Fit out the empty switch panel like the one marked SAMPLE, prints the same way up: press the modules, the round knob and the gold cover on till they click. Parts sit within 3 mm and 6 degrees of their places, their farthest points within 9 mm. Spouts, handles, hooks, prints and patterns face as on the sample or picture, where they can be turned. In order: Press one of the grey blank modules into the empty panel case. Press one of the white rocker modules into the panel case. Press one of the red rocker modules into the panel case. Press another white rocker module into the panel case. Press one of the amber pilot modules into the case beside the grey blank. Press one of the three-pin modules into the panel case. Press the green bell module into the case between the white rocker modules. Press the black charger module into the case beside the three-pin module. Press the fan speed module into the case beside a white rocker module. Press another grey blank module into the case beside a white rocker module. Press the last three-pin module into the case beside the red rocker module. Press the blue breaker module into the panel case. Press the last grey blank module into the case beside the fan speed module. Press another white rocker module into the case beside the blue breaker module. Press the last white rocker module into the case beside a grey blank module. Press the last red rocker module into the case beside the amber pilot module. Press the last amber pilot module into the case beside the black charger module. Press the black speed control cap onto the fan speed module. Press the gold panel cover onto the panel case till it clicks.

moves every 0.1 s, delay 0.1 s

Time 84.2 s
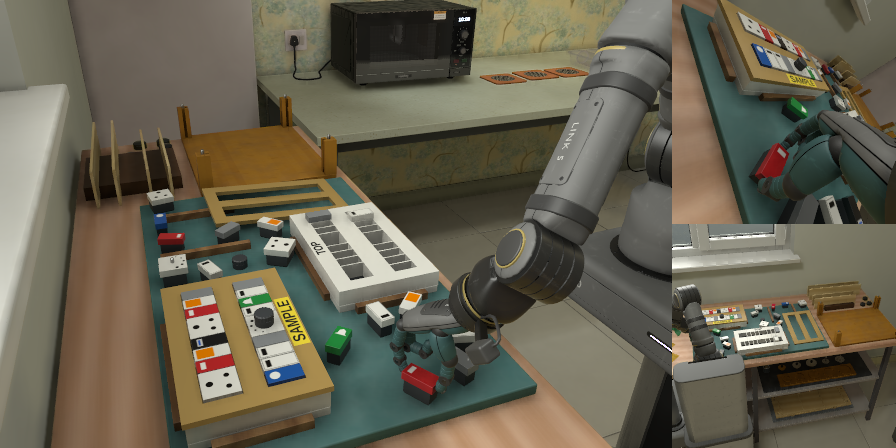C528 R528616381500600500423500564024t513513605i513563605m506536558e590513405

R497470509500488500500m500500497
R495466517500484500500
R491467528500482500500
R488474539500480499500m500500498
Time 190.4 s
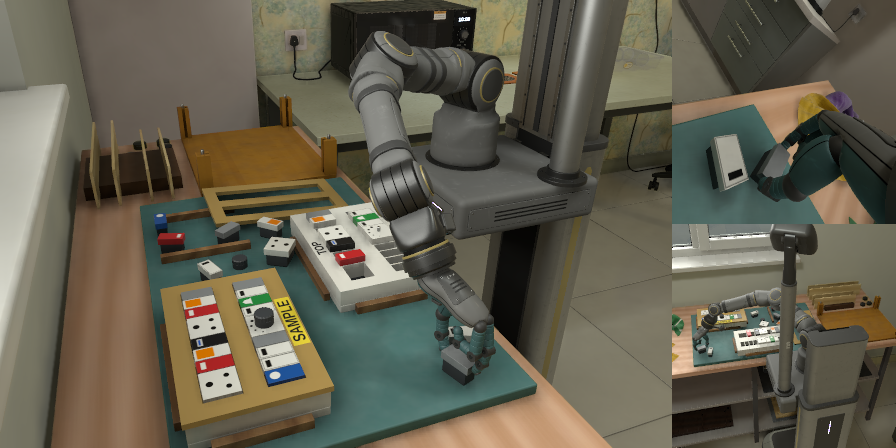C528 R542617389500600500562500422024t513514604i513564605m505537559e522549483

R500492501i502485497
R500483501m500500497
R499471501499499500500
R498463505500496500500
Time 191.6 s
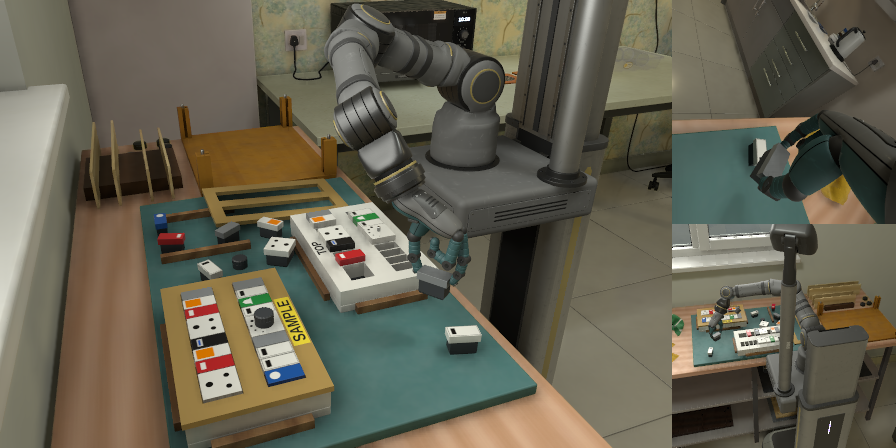C528 R534599414500600499586500448025t513514604i513564605m505538553e512540502

R481500565501478499500
R481500564501477500500
R481500564500477500500e490502541
R482501564501477500500e492504541
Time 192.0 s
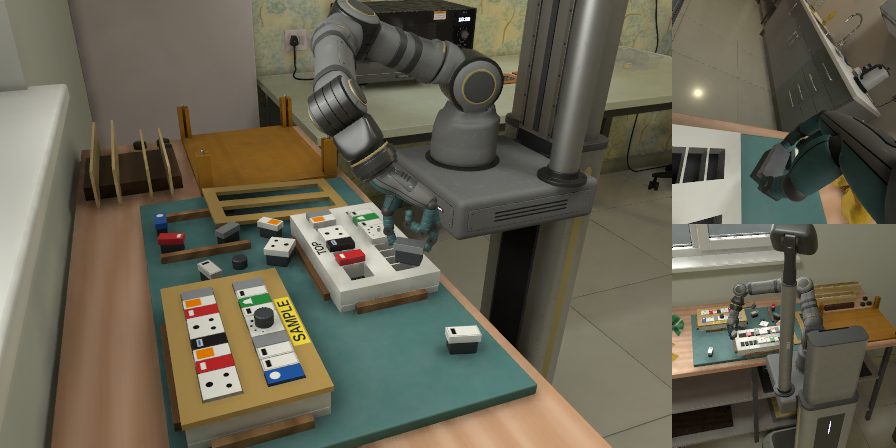C528 R528599434500600499596500471025t513514604i513564605m505538553e508540516

R482501564501478500500e495503541
R482500564501478500500
R481500564501478500500
R481500565501478500500
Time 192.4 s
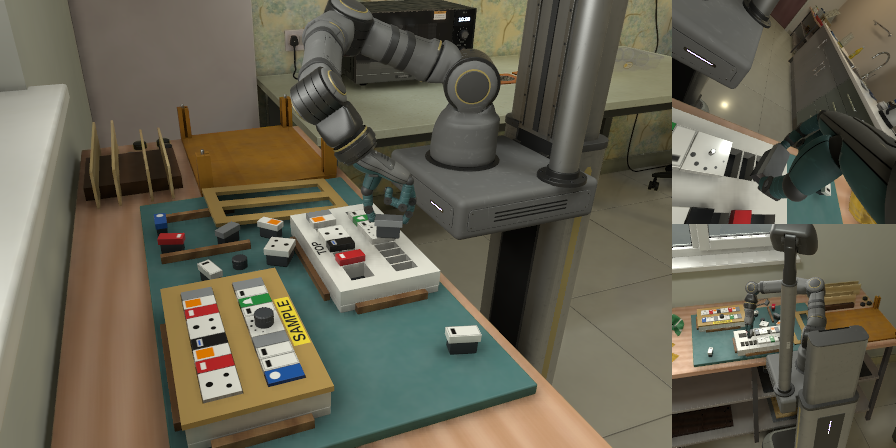C528 R522599454500600499600500494025t513514604i513564605m505538553e507540529

R481501565501478500500
R482501564501478500500
R482503562501478500500
R484506555501480499500
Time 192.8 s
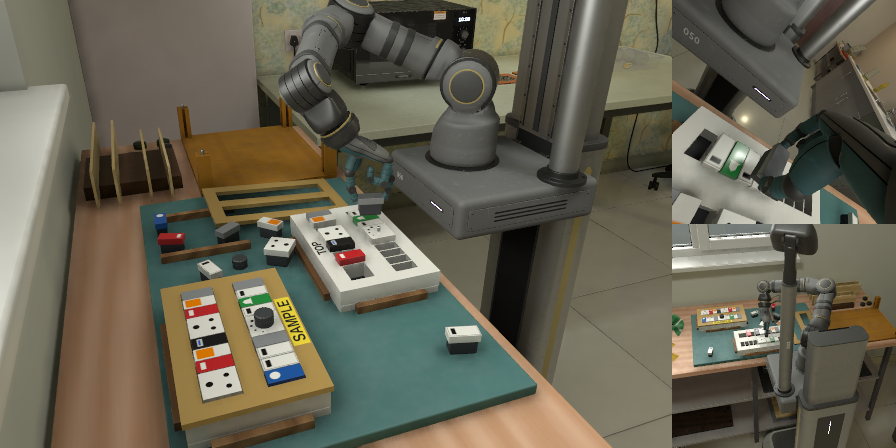C528 R516600474500600499598501518025t513514604i513564605m505538553e509539541

R487511544501483499500e504506524
R491513530500488499500e501509516
R495512517500492500500
R497508508
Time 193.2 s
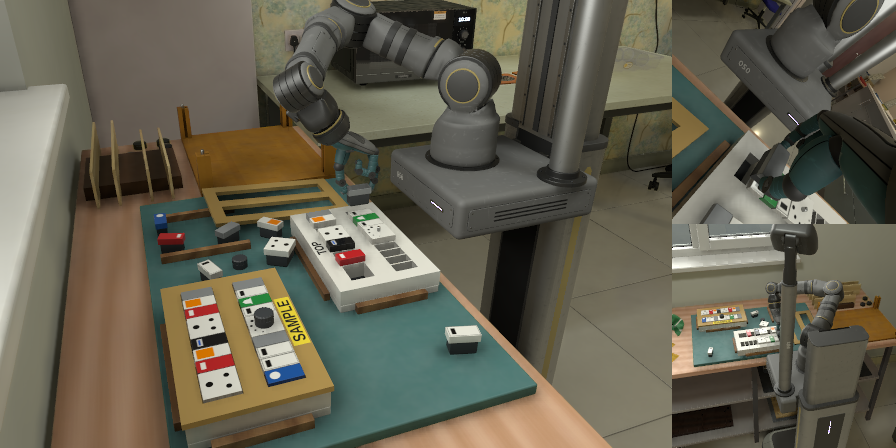C528 R513603485501600499594500534025t513514604i513564605m505538553e510541548

hold
R500502501
hold
R500500500
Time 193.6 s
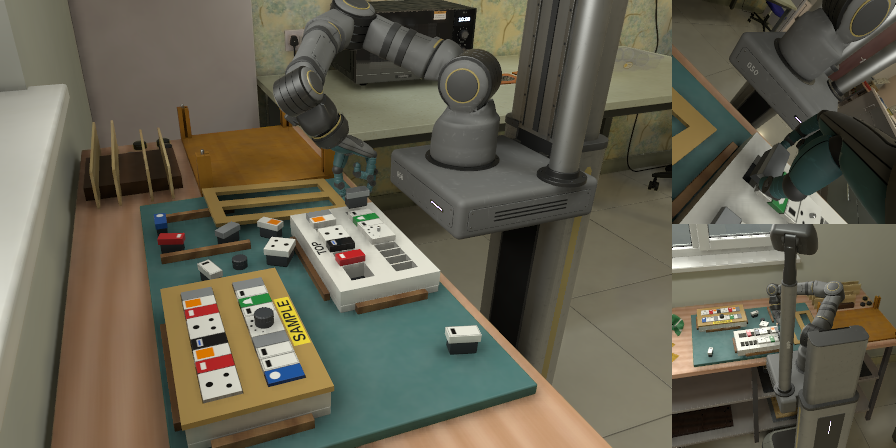C528 R512604486500600499594500535025t513514604i513564605m505538553e510542548

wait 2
R501501500500501500500
R501503501
R501505501499501500500
R501507501
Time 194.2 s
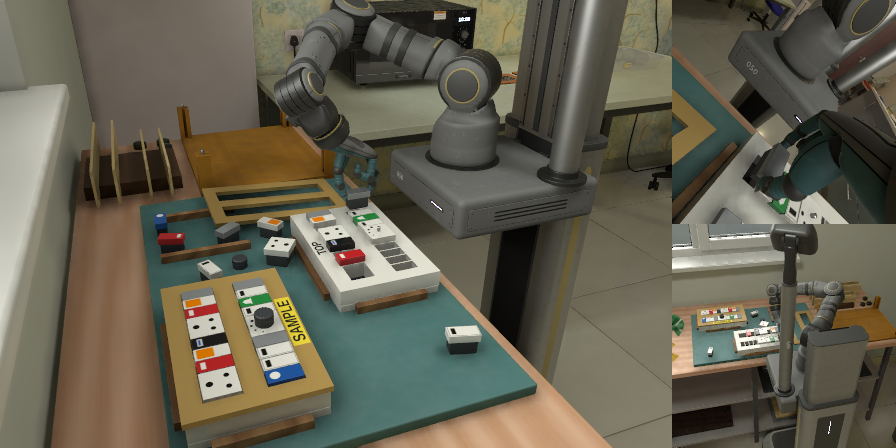C528 R513605486500600499594500534025t513514604i513564605m505538553e510542548

R500509501
R500510501
R500510500
R500508500
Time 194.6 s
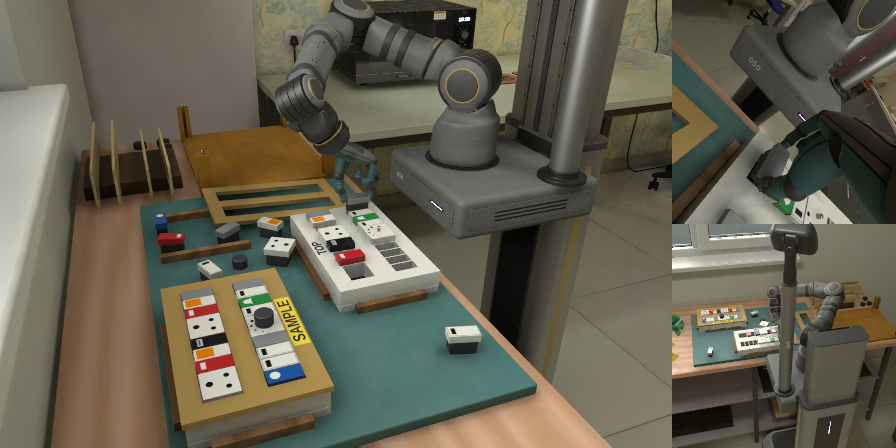C528 R513608486500600499594500534025t513514604i513564605m505538553e509543548

R500505500
hold
hold
R500502500t502519496i502481496
R500504500t503530492i503471491m500500501
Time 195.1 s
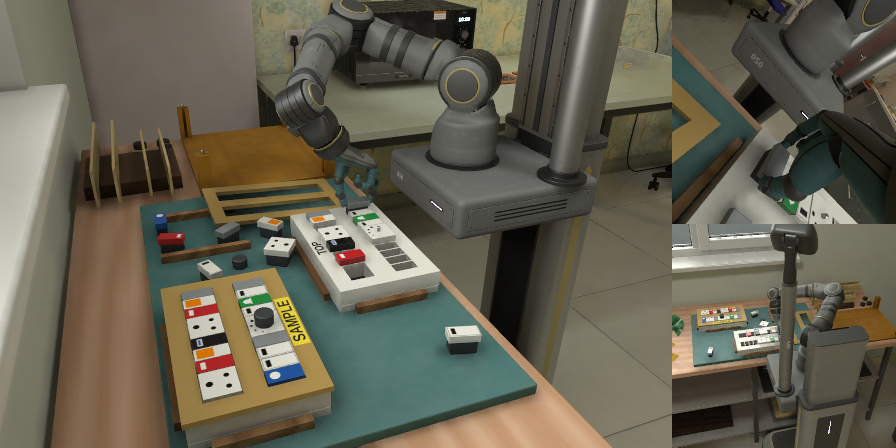C528 R513609486500600498594500534025t513514604i513564605m505538553e509544548

R500507500t504534489i504467488
R499509500t504536488i504466487
R499511500
R499513500t504536487m500500499
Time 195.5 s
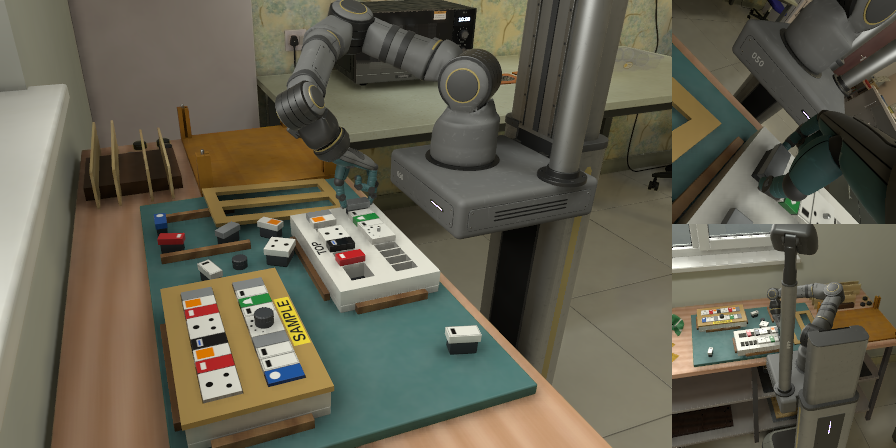C528 R513610486500600498594500534024t513514604i512563605m505538553e509544548

R500514500
R500513500
R500513500
R499513500
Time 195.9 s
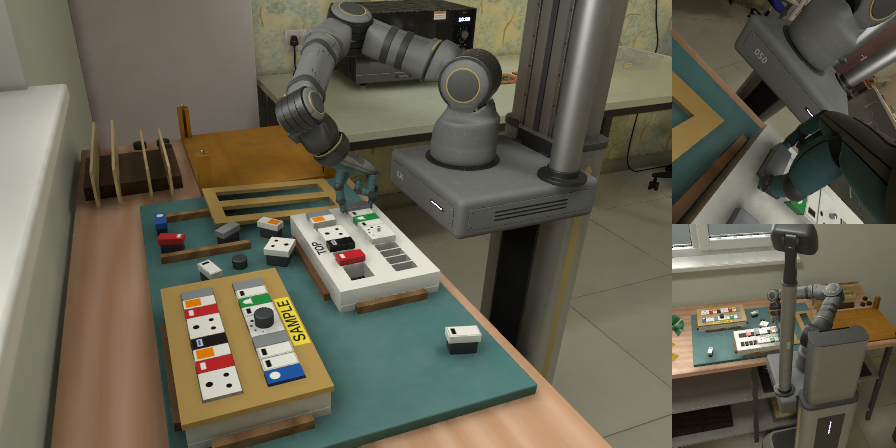C528 R513613486500600498594500534024t514514604i512563605m505538553e508545548

hold
R499509500
R499505500
R499501500500500501500
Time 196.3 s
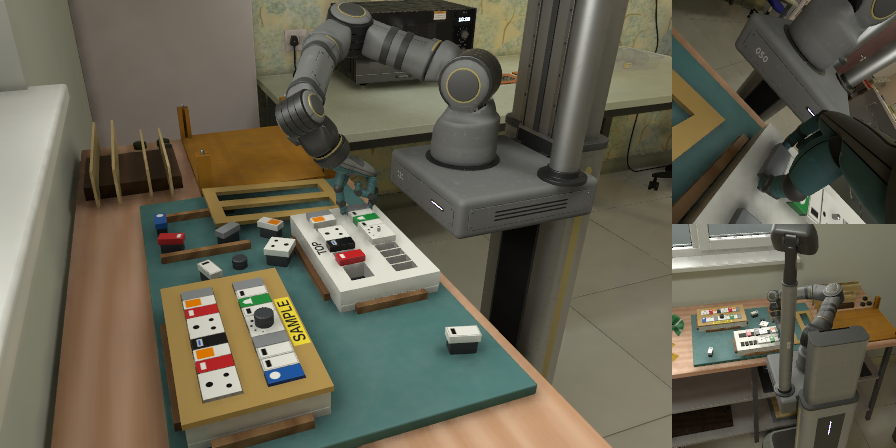C528 R513613486501600499594500534024t513514604i512562605m505538552e508545547

R499500500
hold
hold
hold
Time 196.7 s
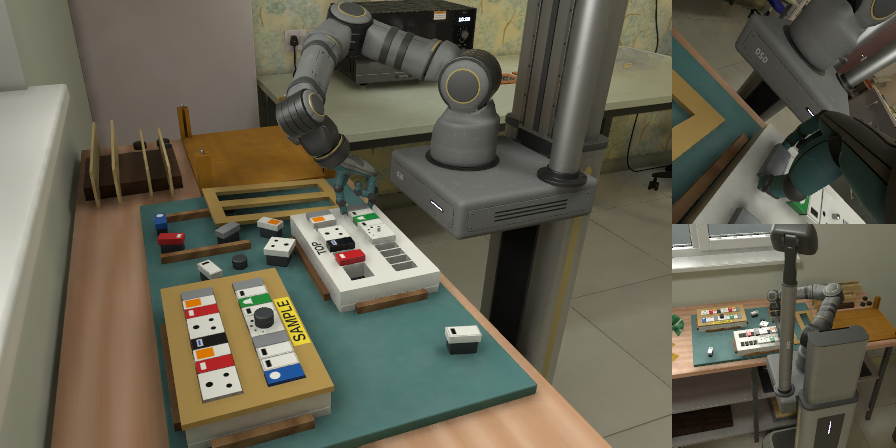C528 R513613486500600499594500534024t514514604i512563605m505538552e508545548

R500500500t501519496i502482496
R500499500t500499500i500499500
Ri500501500
Rt500499500i500501500
Rt500499500i500502500
R499499500t500498500i500502500
R499495500t500493500i500508500m500499504
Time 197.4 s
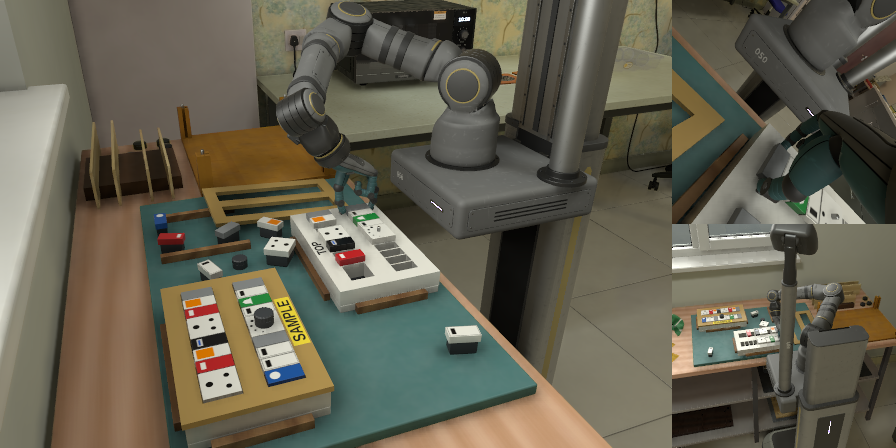C528 R513613486500600499594501534029t514511604i512566605m505538552e508545548

R499491500t499495500i500507500m500500505
R498487499500502500500t499497500i500503500m500500505
R494485496500504500500t499500500m500500505
R483486488500509500500t500501500m500500504
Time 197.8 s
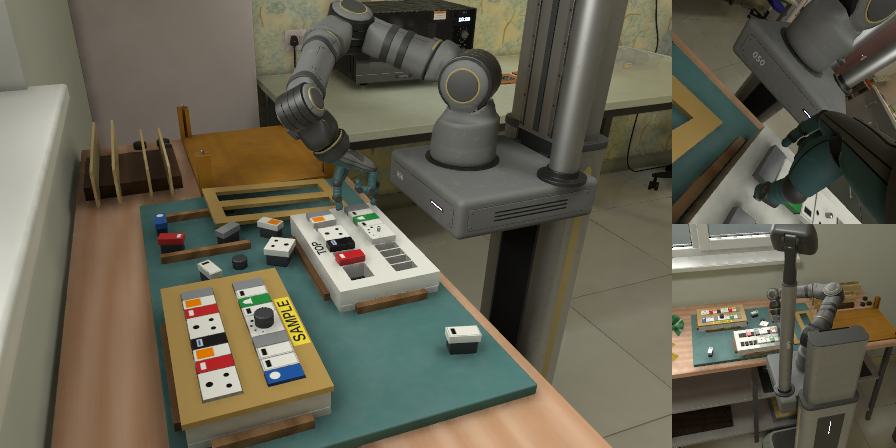C528 R512610486500600499594501533036t513506604i512572605m505537558e509543548

R472488478500514500500m500499504
R461493470500518500500
R456496466500520500500e488513470
R453498464500521500500e488516467
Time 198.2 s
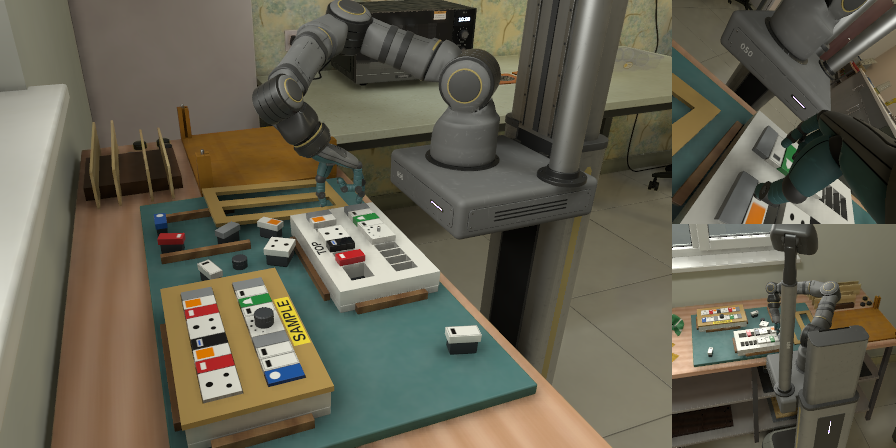C528 R502606478500600499599500516034t513507604i512571605m505536562e507544541

R452500464500522500500
R453501464500521500500
R455503466500520501500
R463506471500517501500
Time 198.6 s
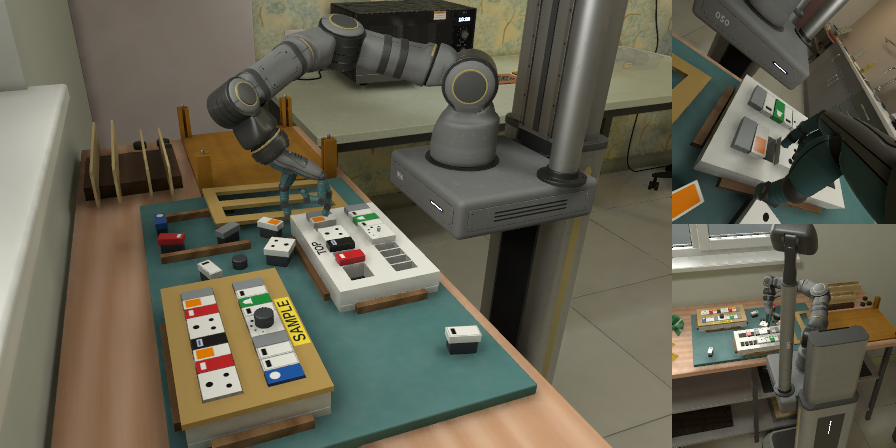C528 R487607466501600499600499493034t513507604i512571605m505536562e504550529

R471508479500514501500
R482509487500509501500
R490507494500506501500
hold
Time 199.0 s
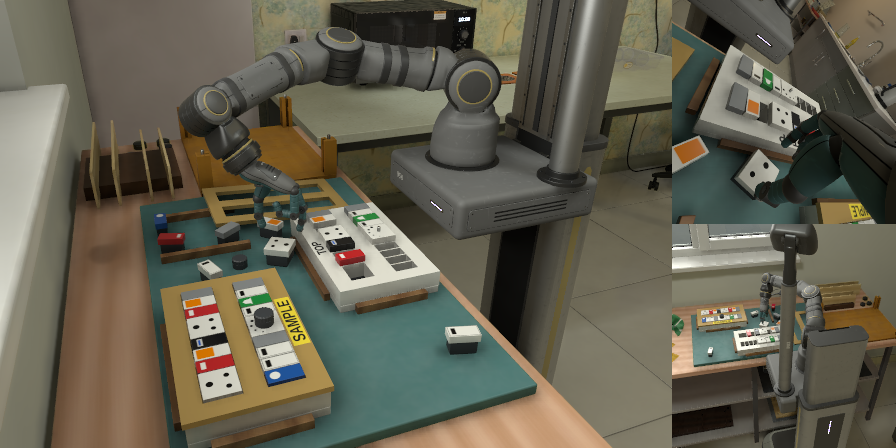C528 R480609460500600500598500481034t513507604i512571605m505536562e503554522

hold
R500500500
R500500500500500500500
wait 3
R500501500
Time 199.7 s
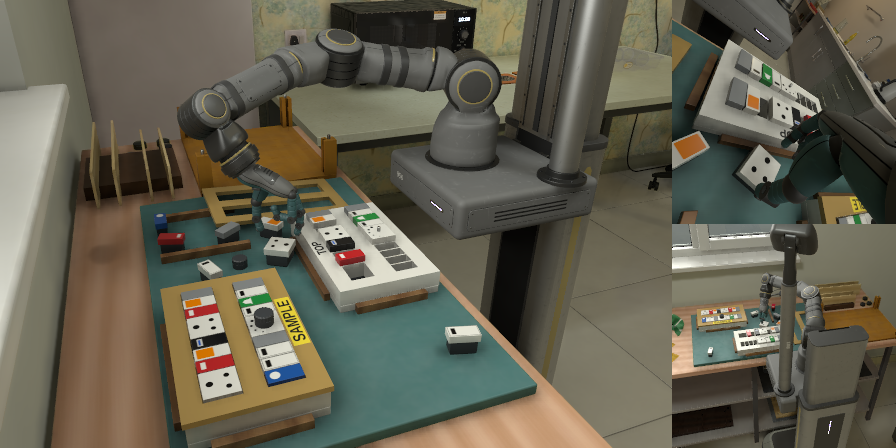C528 R479610460500600500598500479034t513507604i512571605m505536562e503554522

R500503500500499499500
R500508500
R500511500
R500515500
R500516501
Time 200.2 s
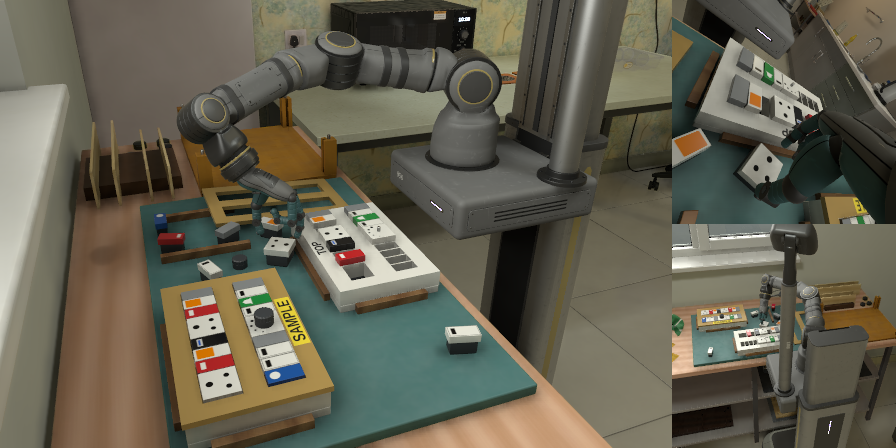C528 R480612460500600500598500480034t513507604i512571605m505536562e503556521

R500514501
R500511501
hold
hold
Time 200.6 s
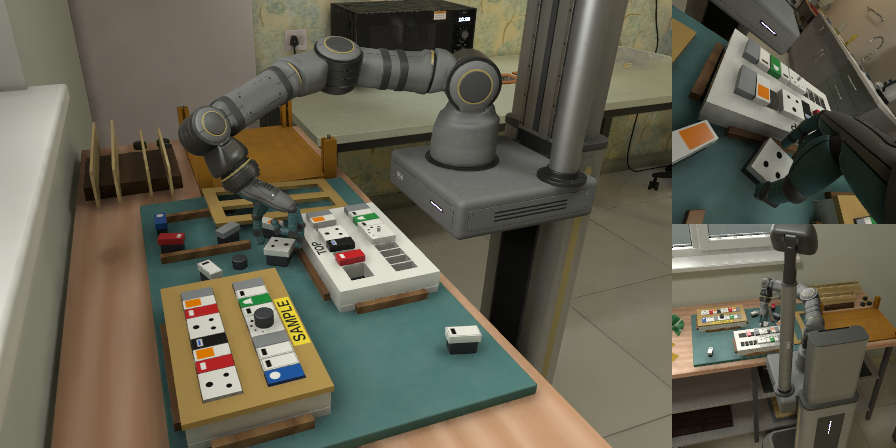C528 R480617460500600500598500480034t513507604i512571605m505536562e503557521

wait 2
Rt500503500i500497500
Rt500505500i500495500
Rt500505500
Rt500505500i501495500
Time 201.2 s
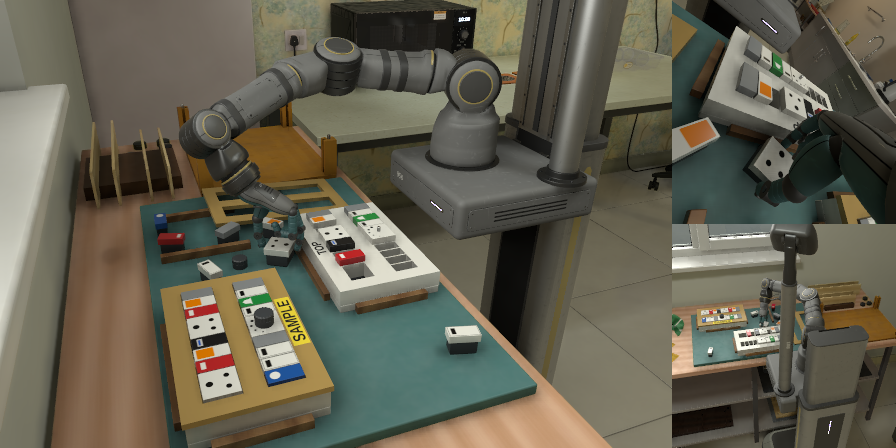C528 R480617460500600500598500480030t513510604i512568605m505536562e503557521

Rt500504500i501495500
Rt500504500i500495500
Rt500504500
Rt501510499i501490499m500500498
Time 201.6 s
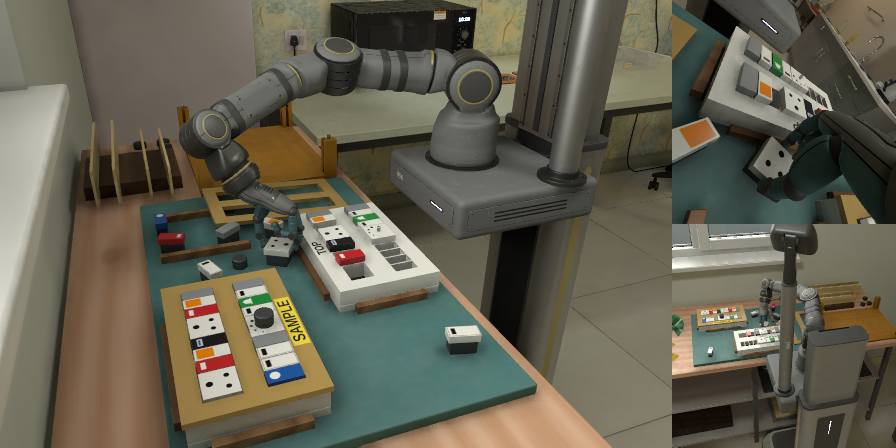C528 R480617460500600500598500480026t513512605i513565606m505536562e503557521

R500499500t501515497i502486497m500500497
R500494500
R500489500500501500500t501517497i502484497m500500497
R500485500500505500500i501484497m500500497
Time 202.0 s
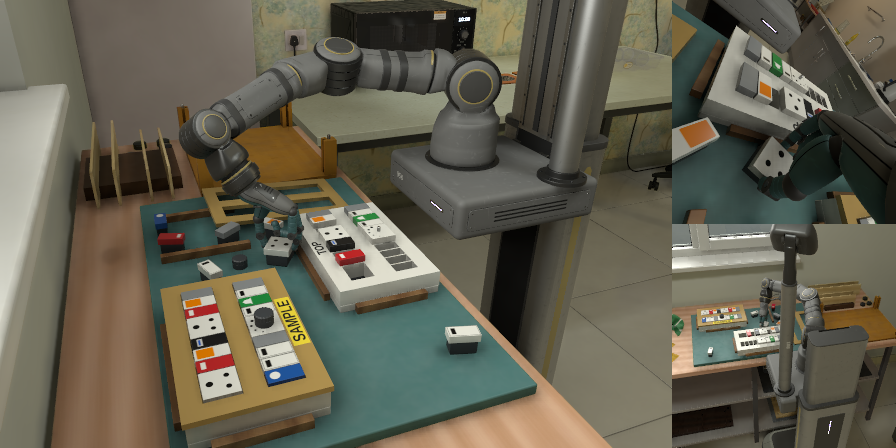C528 R480617460500600500598500480024t513513604i513564605m505536559e503557521

R500484501500510500500
R501484500500517500500m500500497e500492519
R502483500500522500500
R503483499500525500500
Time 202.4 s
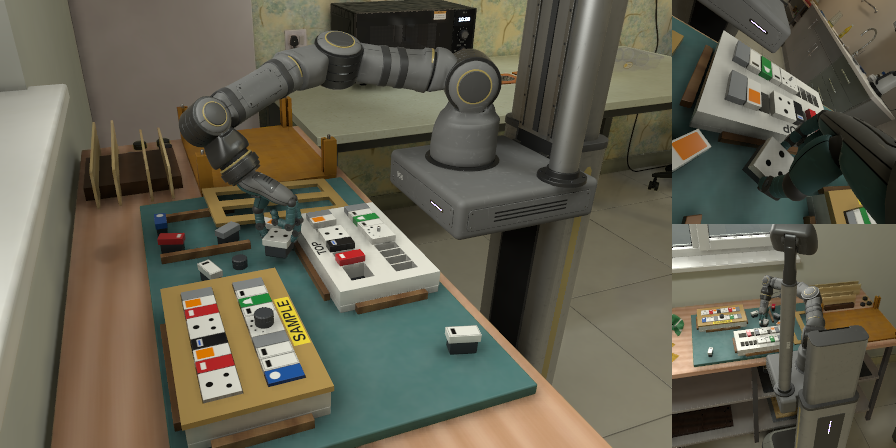C528 R480612460500600500595500469024t513514604i512564605m505536556e503554525

R504483498499526500500m500501498
R506484496499527500500
R508485494499527500500
R509487493500527500500
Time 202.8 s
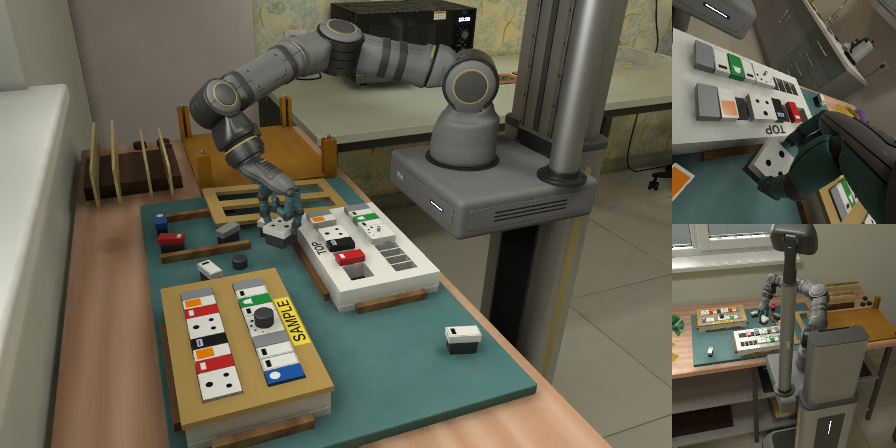C528 R481607459500600500582500443024t513514604i512564605m505537554e504548534

R510488493500526500500
R511490492500526500500
R512492492499527500500
R513494491499527500500
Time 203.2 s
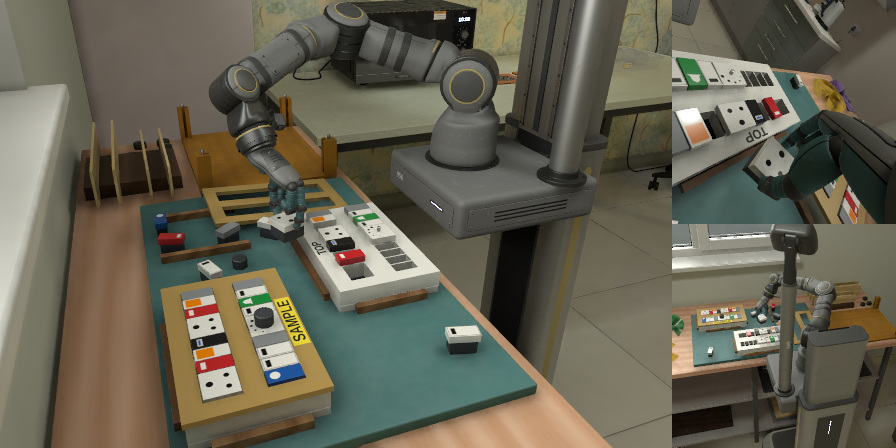C528 R484603456500600500562500422024t513514604i512564605m505537554e508542540

R513495491499527500500
R514496490499526500500
R514497490500526500500
R514498490500526500500
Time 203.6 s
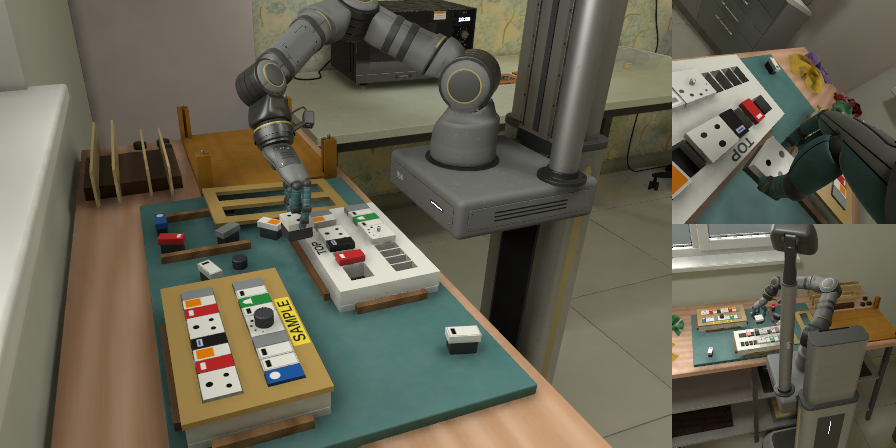C528 R489601453500600500536500407024t513514604i512564605m505537554e512533544

R513499490500527500500
R513499490499527500500
R514499490499527500500
R514499490499526500500
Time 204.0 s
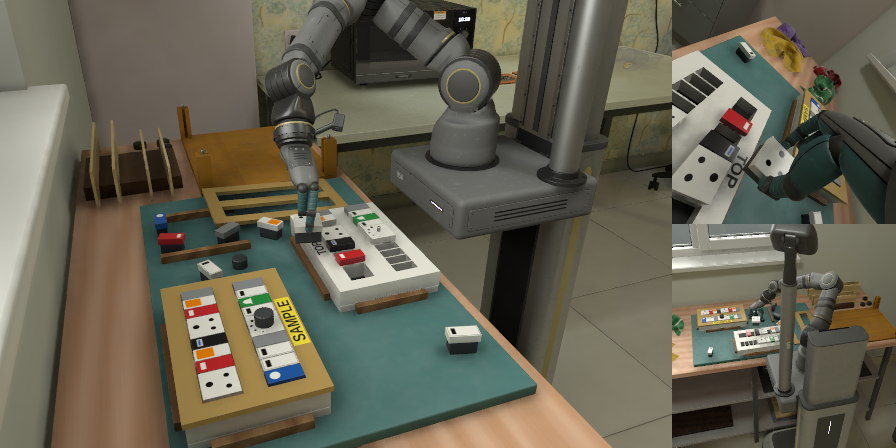C528 R493601450499600500507500400024t513514604i512564605m505537554e520523541

R514499490500526500500
R514500490500526500500
R514500490500527500500
R514500490500527500500
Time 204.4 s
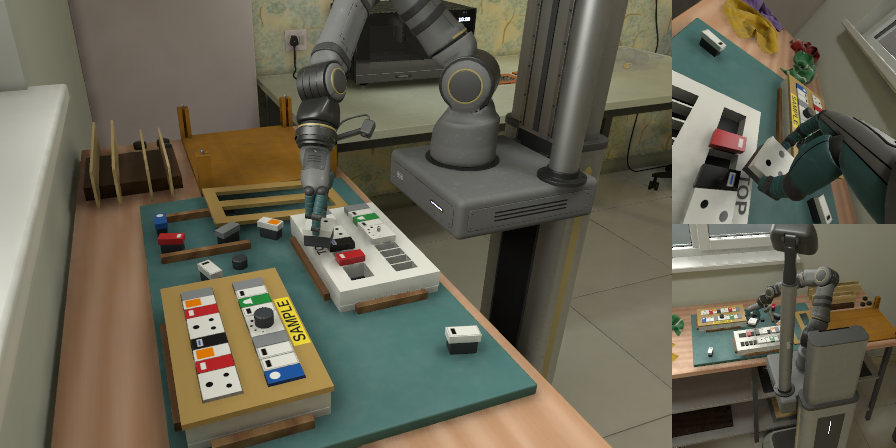C528 R498601447500600500478500402024t513514604i512564605m505537554e531511531

R513499490500526500500
R512499490499525500500
R511498491499523500500
R510498492499522500500e538492470
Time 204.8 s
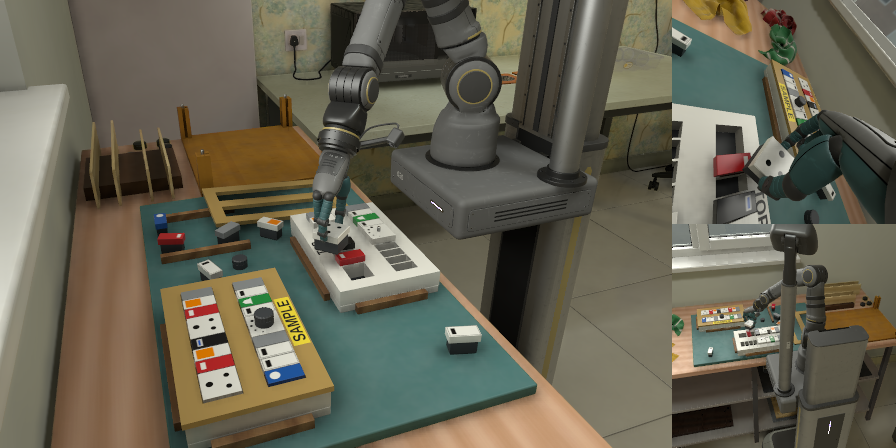C528 R502602444500600500451500413024t513514604i512564605m505537554e545505518

R510497492500521500500e533495476
R510498492500521501500e527498480
R510498491500522501500e523499482
R511499491499524501500t500516497m500501499
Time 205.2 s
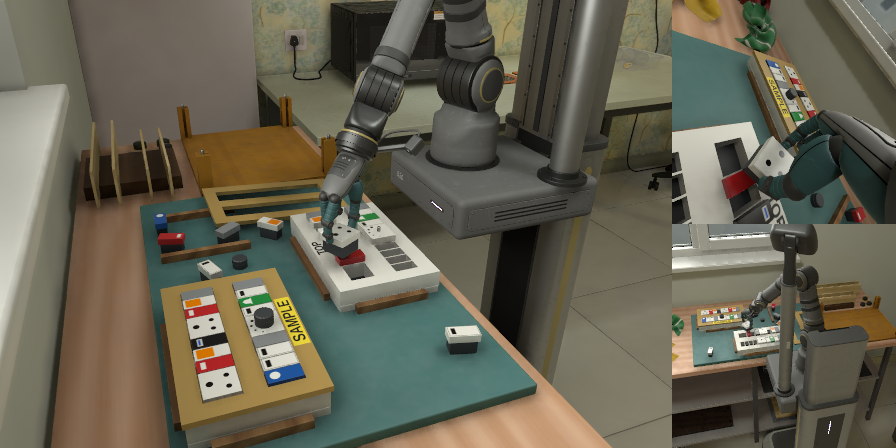C528 R506602441500600500432500426024t513514604i512564605m505537554e555503511

R511500490499526501500
R512502490499527500500
R511503490499525500500
R510504492499522500500
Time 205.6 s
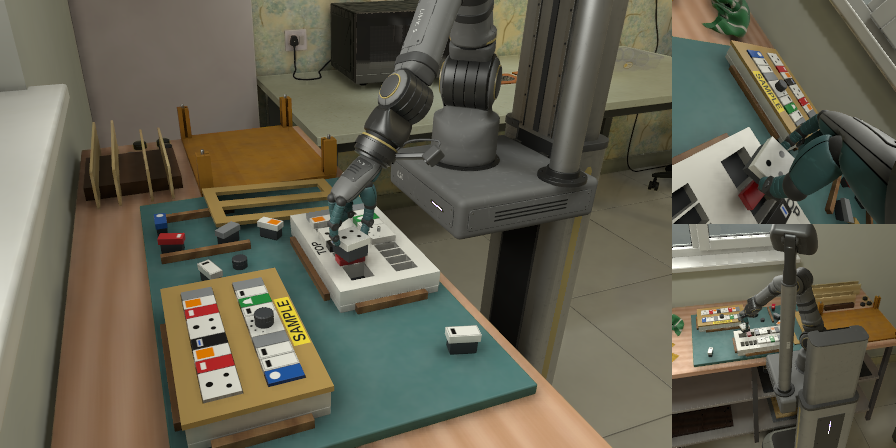C528 R509602438500600500415500448025t512514604i512564605m505538553e559504506

R507504495500516500500
R504504498500511500500
hold
hold
